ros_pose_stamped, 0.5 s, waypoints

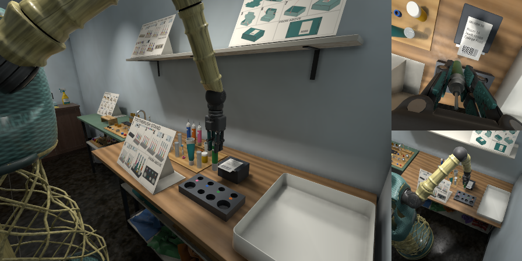R 649 -508 991, 1 0 -100, -8 -100 -1, 25. Base. Camera 7 -945 1335, 72 62 -32, 65 -76 -2
pose: {position: {x: 0.6491, y: -0.5081, z: 0.9913}, orientation: {x: -0.999, y: 0.038, z: -0.004, w: 0.002}}
gripper: {position: 0.0252}
base: {forward: 0.0000, left: 0.0000, turn_left: 0.000}

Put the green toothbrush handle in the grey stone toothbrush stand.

pose: {position: {x: 0.5869, y: -0.5834, z: 0.9750}, orientation: {x: -0.999, y: 0.034, z: -0.005, w: -0.002}}
gripper: {position: 0.0000}
base: {forward: -0.0001, left: 0.0000, turn_left: 0.000}
